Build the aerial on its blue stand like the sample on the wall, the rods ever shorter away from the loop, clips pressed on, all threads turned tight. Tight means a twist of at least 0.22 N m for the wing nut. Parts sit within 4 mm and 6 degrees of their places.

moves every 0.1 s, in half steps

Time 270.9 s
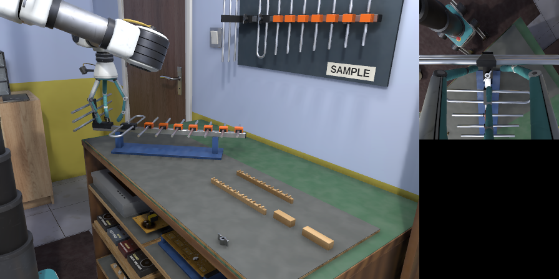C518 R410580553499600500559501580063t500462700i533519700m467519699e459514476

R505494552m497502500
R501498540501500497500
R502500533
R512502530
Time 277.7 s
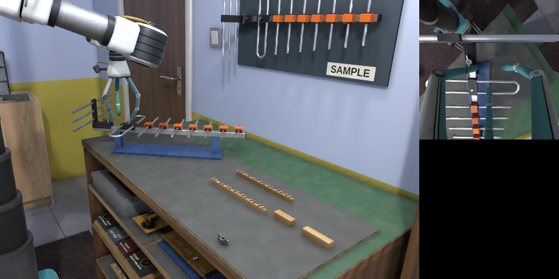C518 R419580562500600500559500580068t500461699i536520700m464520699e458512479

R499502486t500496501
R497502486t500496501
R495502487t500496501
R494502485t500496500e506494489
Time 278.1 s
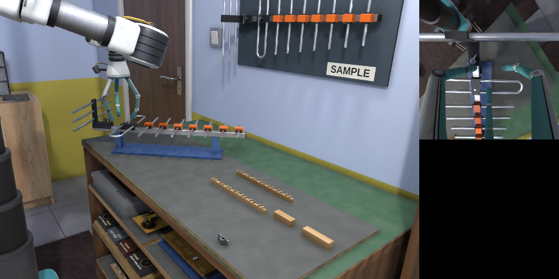C518 R419580559500600500559500580069t500460700i536520700m464520699e459512477

R490502487
R489500487
R486500491t500495500
R484500491t500495500
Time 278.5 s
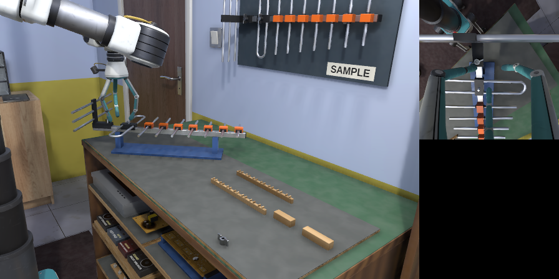C518 R418580557500600500559500581069t500459699i536520700m464520699e460512476

R483502494t500495501
R481502497
R482502498
R481502501t500497500
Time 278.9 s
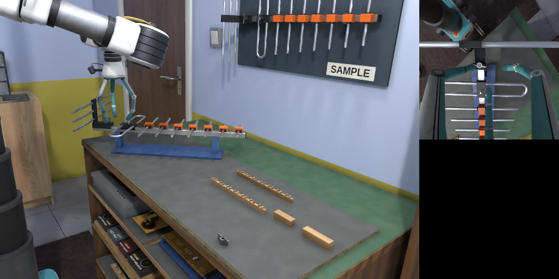C518 R416580556500600500559500581071t500457700i536520700m464520699e459512476

R482500503t500498500
R483500505
R483500507
R484502508t500499500
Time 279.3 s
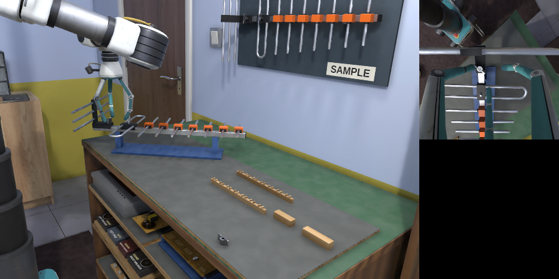C518 R414580556500600500559500581071t500457700i536520700m464520699e458513477

R485502512
R488502513
R489500515t500501500
R491500516
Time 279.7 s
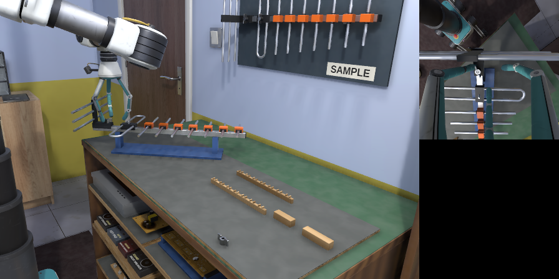C518 R412581558500600499559501581072t500456700i536520700m464520699e457513480

R494500517t500502499
R497500519t500503499
R498500518
R500500517t500504500
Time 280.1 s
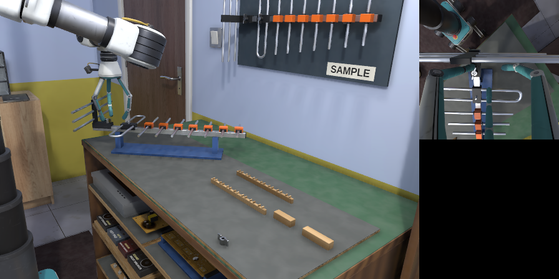C518 R411581560500600499559501581072t500455699i536520700m464520699e456513482

R504500516t500505500
R508500514t500506500
R510500513
R508500514t500507499
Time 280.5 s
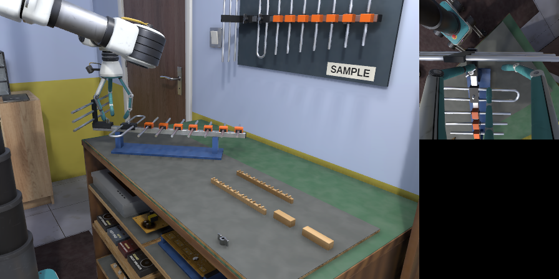C518 R412581562500600499559501581072t500455700i536520700m464520699e456513483

R506500510t500508499
Rt500509499
Rt500510499
Rt500511499
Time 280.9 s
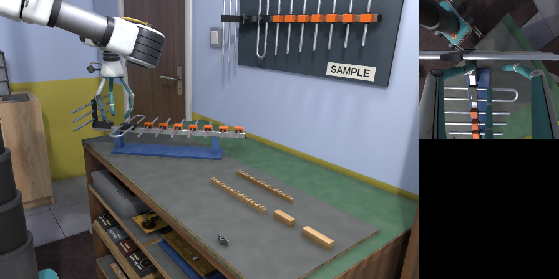C518 R413581563500600499559501581072t500454700i536520700m464520699e456513483

Rt500512499
Rt500512499
Rt500512499
R501500504t500505499i497499500m502499500
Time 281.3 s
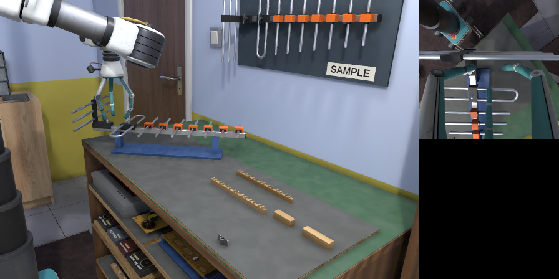C518 R413581563500600499559501581071t500457700i536520700m464520699e456513483

R496498500t500501500i493496500m507496500
R489494494t500500499i489494500m510494500
R487488490t500499500i489494500m510494500
R490482491t500499500i489494500m510494500
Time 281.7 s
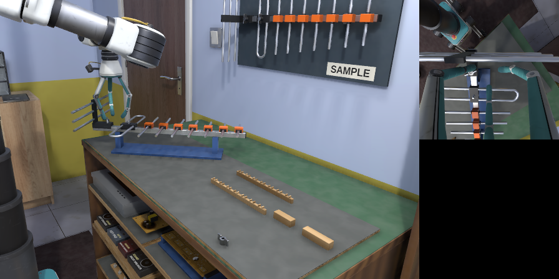C518 R412580562500600500559500581056t500457699i526515700m474515700e456513483

R493478494t500506500i495497499m505497499
R497480497500496500500t500521497i483490494m518490494
R498486494500478506500t500504500i498499500m503499500
R498494490498456512500t500502501
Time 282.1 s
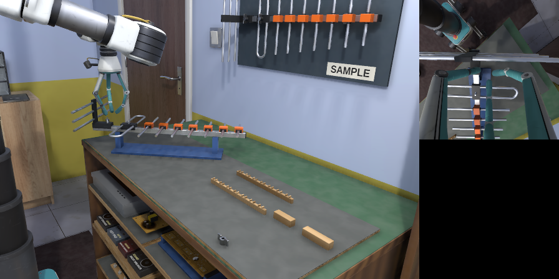C518 R411576561500600500558500582028t500470698i513508697m486508696e457511482

R499500487500442515500t500501501
R499504487500436517500t500511500
R499504487503436518500t500512500e516486476
R499502486503436518500t500512497i483490494m517490494e513488480
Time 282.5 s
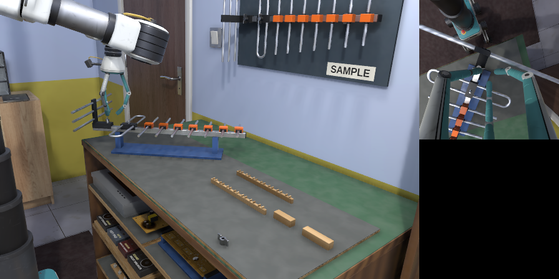C518 R411576559491600498526504596033t500474699i518511699m482511699e459510478

R500502485505436517500t500500501i501500500m499500500e513492478
R499502486507436519500t500499501e508500477
R499504486510436520500t500498502e508500477
R499504486510438520500m497502501
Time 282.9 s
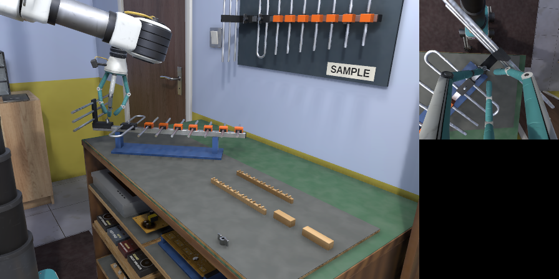C518 R411576556479598496481500598029t500478700i517510699m482510699e461509474

R499504486512438519500
R497504488512442519500
R499506492510458513500
R499508496
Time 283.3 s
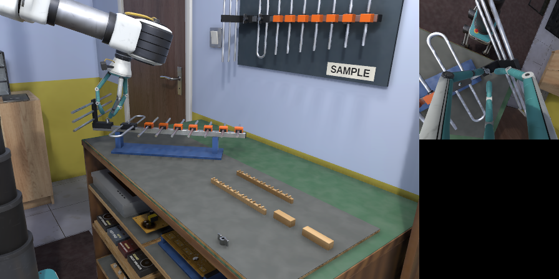C518 R410576553470595494449490586030t500479700i519511699m482511699e462510471

R497512499
R496516500
R496520500
R496520500
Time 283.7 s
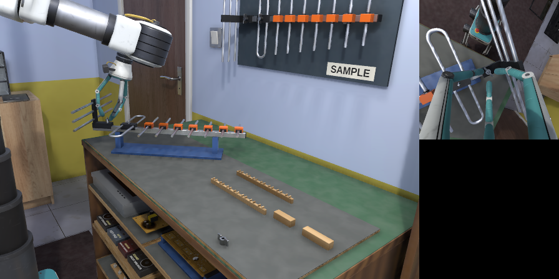C518 R410579553469595494447489584030t500479700i519511699m482511699e462511471

R496516501
R496512501
hold
hold
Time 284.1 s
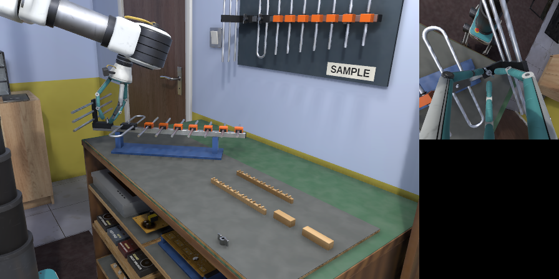C518 R410581553469595494447489584030t500479700i519511699m482511699e461512471

hold
R499500498499514498500t500503500i498499500m502499500
R499500496499528496500t500504499i496498499m504497499
R500500496498538494500t500516495i481489493m519489493
